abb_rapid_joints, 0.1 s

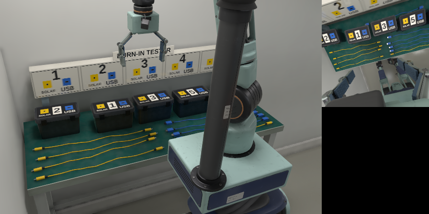R joints -34 9 -18 106 3 66 15, 429 125 362, 0 0 -100, 0 -100 0, 138. Torso joints 381. Camera -530 473 795, 78 -35 -52, -39 -92 4
MoveAbsJ [-33.9,8.7,-18.2,106.2,3.0,65.5,14.6], vmax, fine, tool0;
g_MoveTo 138.0;
Set_torso [380.6];

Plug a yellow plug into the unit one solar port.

MoveAbsJ [-34.1,8.4,-18.4,105.5,2.9,66.6,14.7], vmax, fine, tool0;
Set_torso [354.6];
